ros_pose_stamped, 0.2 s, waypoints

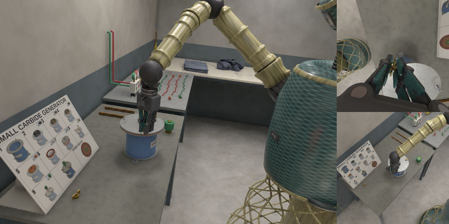R 697 -78 199, 1 0 -100, 78 -63 1, 13. Camera 699 770 660, -9 -91 -41, -99 5 10
pose: {position: {x: 0.6973, y: -0.0777, z: 0.1990}, orientation: {x: 0.902, y: 0.432, z: 0.006, w: 0.000}}
gripper: {position: 0.0133}

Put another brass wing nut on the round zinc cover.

pose: {position: {x: 0.6927, y: -0.1062, z: 0.2117}, orientation: {x: 0.902, y: 0.432, z: 0.003, w: 0.002}}
gripper: {position: 0.0000}
